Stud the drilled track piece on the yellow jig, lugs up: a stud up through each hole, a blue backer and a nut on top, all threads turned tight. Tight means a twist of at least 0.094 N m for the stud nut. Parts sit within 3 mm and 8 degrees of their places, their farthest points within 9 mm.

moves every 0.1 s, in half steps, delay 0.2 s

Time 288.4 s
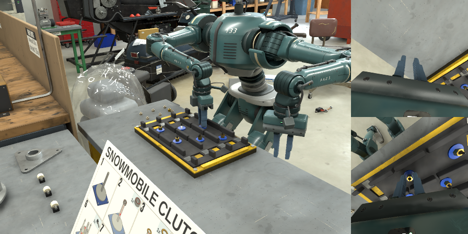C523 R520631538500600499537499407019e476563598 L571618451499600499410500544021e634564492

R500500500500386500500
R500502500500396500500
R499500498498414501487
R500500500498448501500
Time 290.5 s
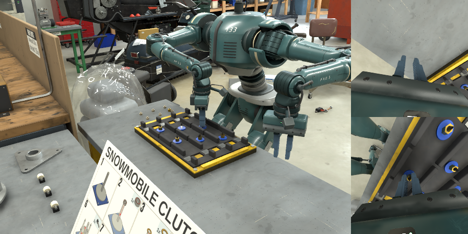C523 R520631538500600500474500404012e476563598 L571619451499600499410500544021e634563492

R500500500499616498500
R500500500499616498500e500500500
R500500500500614500500 Le499498498
R500500500500614500500e503496496
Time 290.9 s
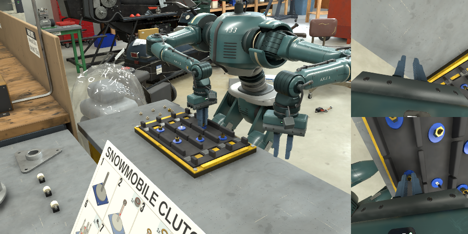C523 R520631538500600499411500455012e476563598 L571618451499600499410500544021e634564492

R500500500500616500500
R500500500499614498500
R500500500499614498500e498498501
R500500500500614500500
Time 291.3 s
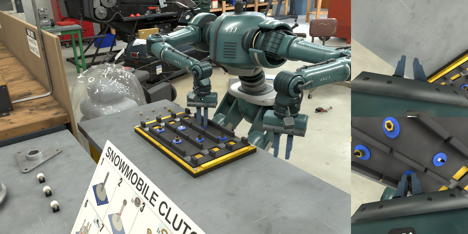C523 R520631538500600500407500536012e476563598 L571618451499600499410500544021e634563492

R500500500500616500500
R500500500500616500500
R500500500499616498500
R500500500500612500500e500496500
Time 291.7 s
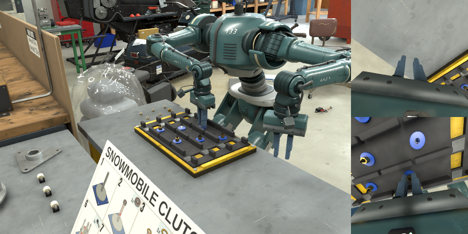C523 R520631538500600499454500589012e476563598 L571618451499600499410500544021e635565492

R500500500500604500500
R500500500500588500510
R500500500500554500507
R500500500500514500500
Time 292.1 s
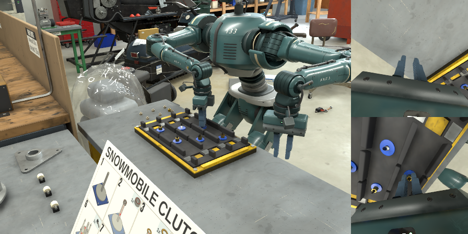C523 R520631538500600499540501592012e476563598 L571618451499600499410500544021e634565492

R500500500500466500500
R500500500500430500500
R500500500500404500500e500494500
R500500500500392500500
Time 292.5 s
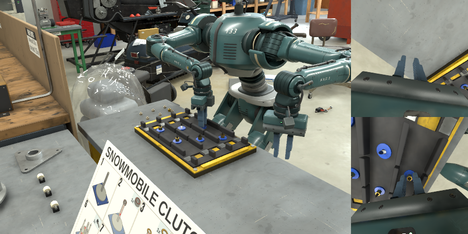C523 R520631538500600499545501589019e476564598 L571618451499600499410500544021e634565492

R500500500500388500500
R500502500500386500500
R500500500500384500500e500494500
R500500500500384500500
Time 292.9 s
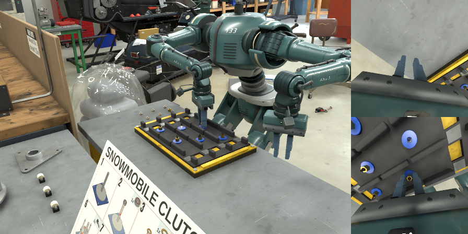C523 R520631538500600499462501593019e476564598 L571618451499600499410500544021e634564492

R500500500500386500500
R500500500500386500500
R500500500498386501500e503494496
R500500500498384501500
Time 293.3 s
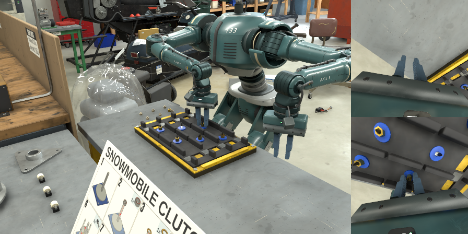C523 R520631538501600500410501544019e476564598 L571618451499600499410500544021e634564492

R500500500500384500500
R500500500501386502500
R500500500500386500500e503496496
R500500500500384500500
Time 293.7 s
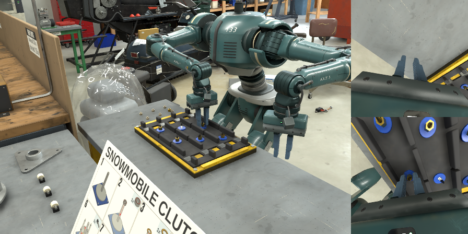C523 R520631538501600500412500453019e476563598 L571618451499600499410500544021e634563492

R500500500498386501500
R500500500498386501500
R500500500500386500500e500496500
R500500500500384500500
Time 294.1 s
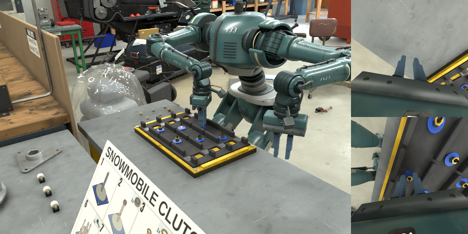C523 R520631538500600499475499403019e476563598 L571618451499600499410500544021e634564492

R500500500498384501500
R500500500498386501500
R500500500501386502500e500494500
R500500500501386502500
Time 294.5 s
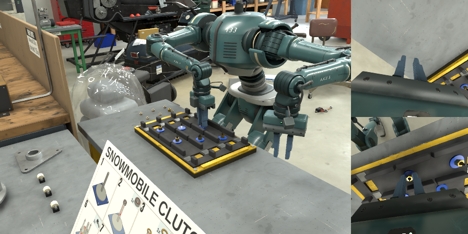C523 R520631538501600499555499417019e476563598 L571618451499600499410500544021e634564492

R500500500500396500500
R500498500500412500487
R500500500500446500500
R500500500500478500500
